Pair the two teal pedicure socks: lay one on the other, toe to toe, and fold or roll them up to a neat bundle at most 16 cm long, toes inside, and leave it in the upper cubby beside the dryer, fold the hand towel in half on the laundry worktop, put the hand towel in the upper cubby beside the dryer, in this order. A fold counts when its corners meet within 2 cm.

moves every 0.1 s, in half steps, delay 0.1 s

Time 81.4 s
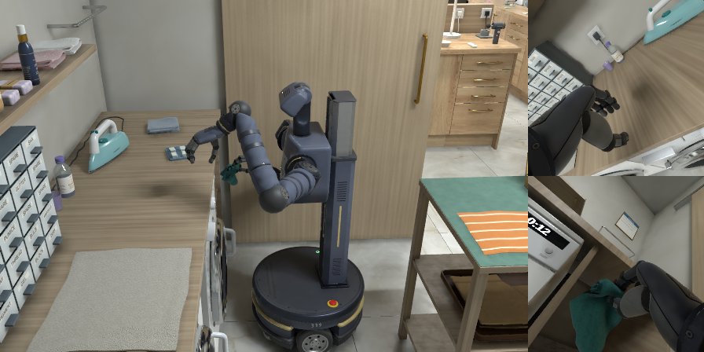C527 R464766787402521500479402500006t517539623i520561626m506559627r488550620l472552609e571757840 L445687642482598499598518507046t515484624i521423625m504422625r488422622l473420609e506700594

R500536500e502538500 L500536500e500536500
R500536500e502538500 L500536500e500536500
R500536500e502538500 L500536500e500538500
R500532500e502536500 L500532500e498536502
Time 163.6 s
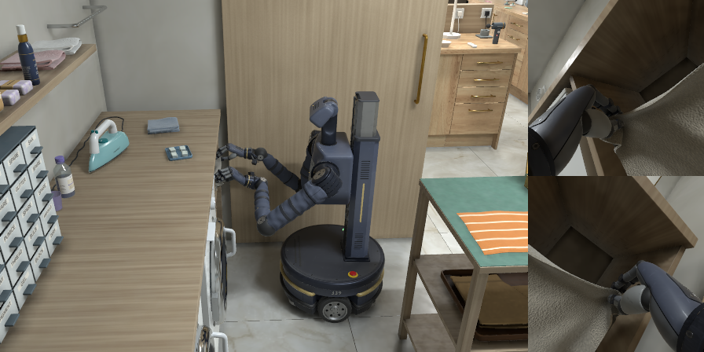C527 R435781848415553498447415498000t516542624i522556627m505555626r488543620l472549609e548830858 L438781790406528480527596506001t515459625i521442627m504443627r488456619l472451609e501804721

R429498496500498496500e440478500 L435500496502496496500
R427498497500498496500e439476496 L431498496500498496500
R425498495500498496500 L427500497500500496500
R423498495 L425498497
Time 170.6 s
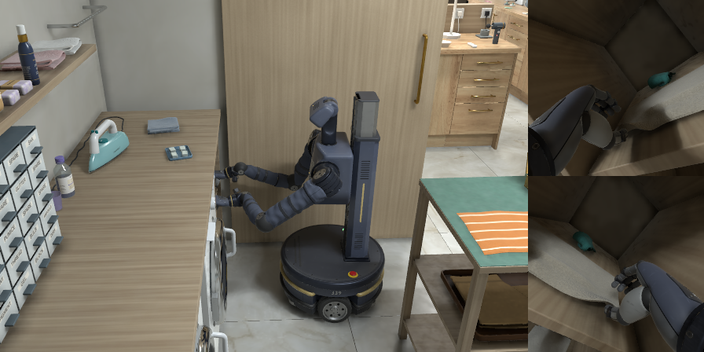C527 R418825847445584498416445496035t515522624i521572625m504572625r487572622l472574609e538825862 L421825789426565483563576515034t515478624i521429625m504428625r488429621l472426609e499802725

R528470499500498504500 L528470501500500504500
R530470501500500504500 L530470501498500504500
R532468503500500504500 L532470501498500504500
R536466503501500506500 L536468503499500506500
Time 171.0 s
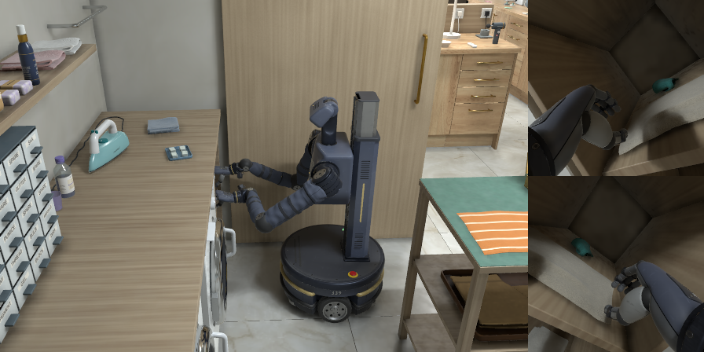C527 R424818847443582497418443496035t515522624i521572625m504572625r487572622l472574609e542826864 L427818789424563483562578514034t515478624i521429625m504428625r488429621l472426609e499802722

R542464500499498510500 L543464504497500510500
R546464502499498512500 L545464504497500512500e496494496
R549462504499500514500 L548462502497498514500
R552460501499500516500 L552460501497498516500e506508499
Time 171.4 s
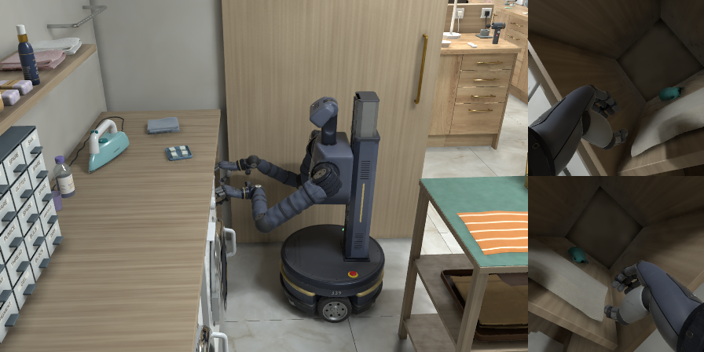C527 R433810847436577497423436495035t515522624i521572625m504572625r487572622l472574609e549827866 L436810790420557482555582513034t515478624i521429625m504428625r488429621l472426609e499802721

R556460501498500518500 L556460503496500518500e520528502
R560458502498500520500 L560460502494500521500e530538503
R565456504498500522500 L564458502494500523500e535538505
R563458504500500522500 L560458502496500522500e533534505
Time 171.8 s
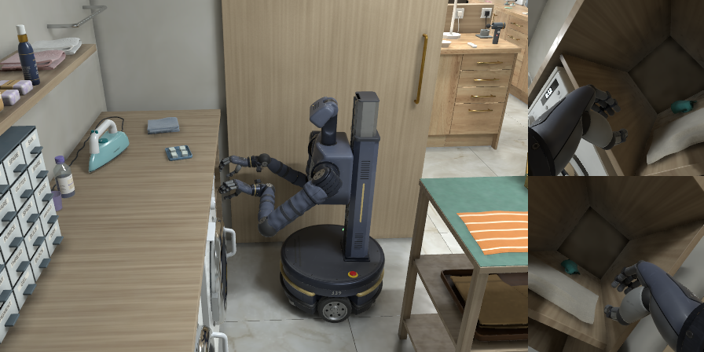C527 R446800848426567496433426496035t515522624i521572625m504572625r487572622l472574609e561829867 L449801790412544480543590510034t515478624i521429625m504428625r488428621l472426609e502806721

R538474500499500514500 L538474502497500514500e521522506
L512492501
hold
R500502500
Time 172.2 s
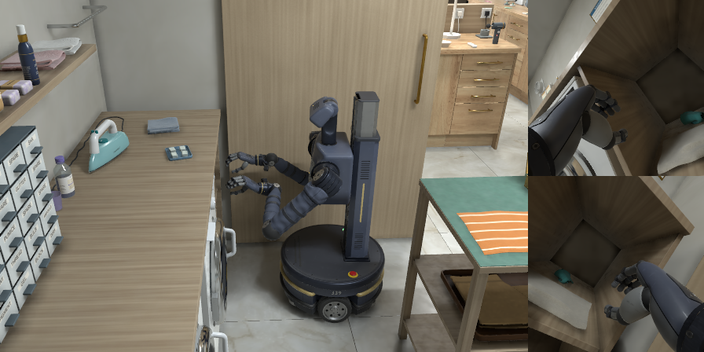C527 R452796848420560496440420497035t515522624i521571625m504572625r487572622l472574609e571829866 L456796790409536480535593508034t515478624i521429625m504428625r488428621l472426609e507811722

hold
R500500500
hold
hold
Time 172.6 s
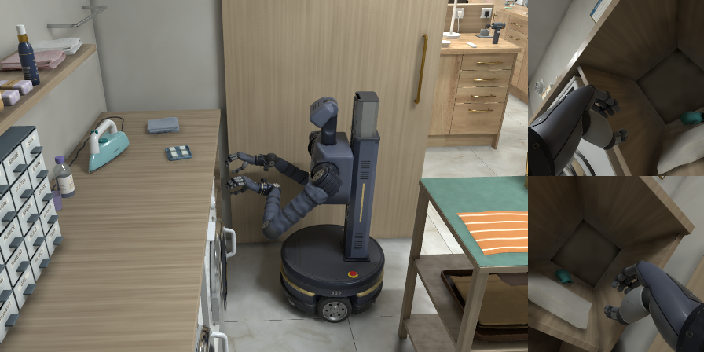C527 R452796848420560496440420497035t515522624i521571625m504572625r487572622l472574609e571829866 L456796790409536480535593508034t515478624i521429625m504428625r488428621l472426609e507811722

hold
hold
hold
hold
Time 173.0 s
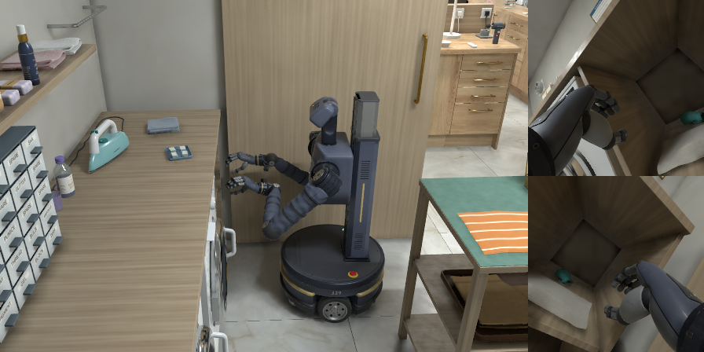C527 R452796848420560496440420497035t515522624i521571625m504572625r487572622l472574609e571829866 L455796791409536480535593508034t515478624i521429625m504428625r488428621l472426609e507811722

hold
hold
hold
hold
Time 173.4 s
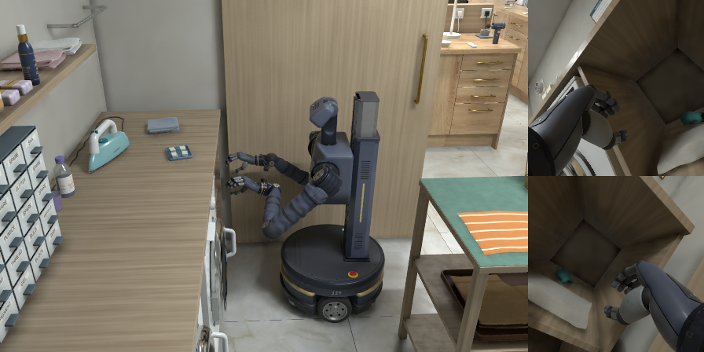C527 R452796848420560496440420497035t515522624i521571625m504572625r487572622l472574609e571829866 L455796791409536480535593508034t515478624i521429625m504428625r488428621l472426609e507811722

done
